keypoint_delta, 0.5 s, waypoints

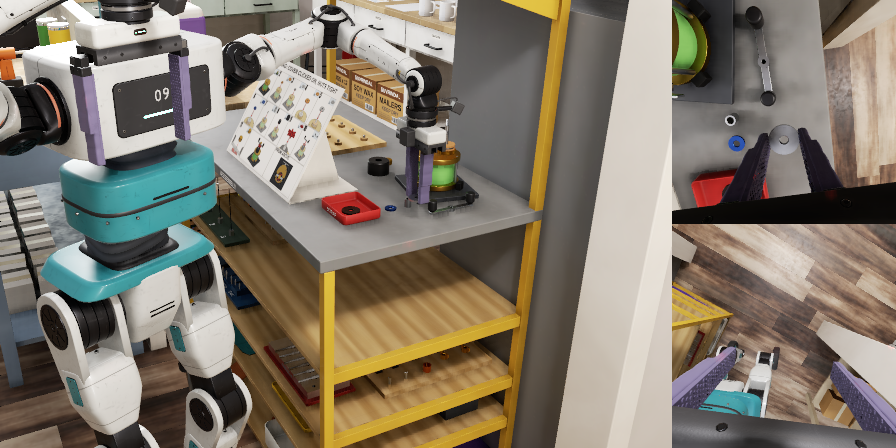R -263 337 976, 0 100 0, -67 0 -75, 128. L 188 660 1566, 0 100 0, 46 0 -89, 39. Base. Camera 727, 0 43 91, 100 -1 0

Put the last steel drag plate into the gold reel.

R500500500 L545362601482500535517500466 B500500500
